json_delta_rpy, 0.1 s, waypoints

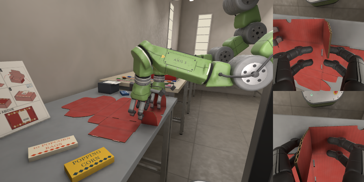R 430 -92 -1, 1 1 -100, 8 100 1, 41, tips 18 -29 131, 18 28 130, -18 28 130, -18 -29 130. L 478 118 49, 11 -30 -95, 11 95 -29, 31, tips 18 26 132, 18 -21 129, -18 -21 129, -18 21 129. Base. Camera 344 706 300, 24 -94 -25, -97 -25 2

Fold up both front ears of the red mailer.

{"right": {"position": {"x": -2.8, "y": -2.0, "z": -7.5}, "rotation": {"roll": -0.6, "pitch": 0.5, "yaw": 0.1}, "grip": 0.36, "thumb": {"thumb_x": 0.0, "thumb_y": 0.1, "thumb_z": 0.0}, "index": {"index_x": 0.0, "index_y": 3.1, "index_z": 4.1}, "middle": {"middle_x": 0.0, "middle_y": 4.1, "middle_z": 3.5}, "ring": {"ring_x": 0.0, "ring_y": 0.1, "ring_z": 0.0}}, "left": {"position": {"x": -0.9, "y": -24.7, "z": 2.4}, "rotation": {"roll": -0.5, "pitch": 0.2, "yaw": -0.1}, "grip": 0.16, "thumb": {"thumb_x": 0.0, "thumb_y": -2.4, "thumb_z": -0.9}, "index": {"index_x": 0.0, "index_y": 1.3, "index_z": -0.5}, "middle": {"middle_x": 0.0, "middle_y": 0.8, "middle_z": -0.5}, "ring": {"ring_x": 0.0, "ring_y": -1.3, "ring_z": -0.5}}, "base": {"forward": -0.4, "left": 0.1, "turn_left": 0.0}}
